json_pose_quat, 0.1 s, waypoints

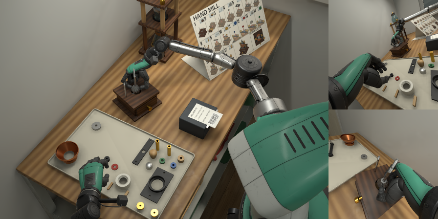R 619 -432 934, -5 35 -93, 99 14 0, 18, tips 17 23 107, 17 68 108, 6 45 63, -10 43 56, -22 42 51. L 590 -25 980, 1 -55 -83, -41 76 -51, 16, tips 15 -32 124, 21 -62 125, 4 -62 125, -13 -63 122, -28 -65 109. Base. Camera 256 473 2004, 16 -61 -78, -97 -25 -1
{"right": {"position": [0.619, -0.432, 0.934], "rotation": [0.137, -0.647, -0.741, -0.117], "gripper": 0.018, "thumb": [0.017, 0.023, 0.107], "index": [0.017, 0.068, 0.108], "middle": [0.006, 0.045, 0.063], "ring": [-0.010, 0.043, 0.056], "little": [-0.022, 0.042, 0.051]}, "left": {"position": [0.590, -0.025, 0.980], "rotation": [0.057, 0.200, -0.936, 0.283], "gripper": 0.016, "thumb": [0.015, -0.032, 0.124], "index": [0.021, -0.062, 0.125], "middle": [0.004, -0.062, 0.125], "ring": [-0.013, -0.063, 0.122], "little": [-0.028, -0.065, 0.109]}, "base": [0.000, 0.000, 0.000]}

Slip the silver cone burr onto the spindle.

{"right": {"position": [0.619, -0.432, 0.933], "rotation": [0.139, -0.647, -0.741, -0.118], "gripper": 0.019, "thumb": [0.017, 0.022, 0.107], "index": [0.017, 0.069, 0.109], "middle": [0.006, 0.045, 0.062], "little": [-0.021, 0.041, 0.051]}, "left": {"position": [0.591, -0.025, 0.980], "rotation": [0.054, 0.198, -0.937, 0.283], "thumb": [0.015, -0.031, 0.124], "middle": [0.004, -0.063, 0.125], "little": [-0.028, -0.064, 0.109]}, "base": [0.000, 0.000, 0.001]}
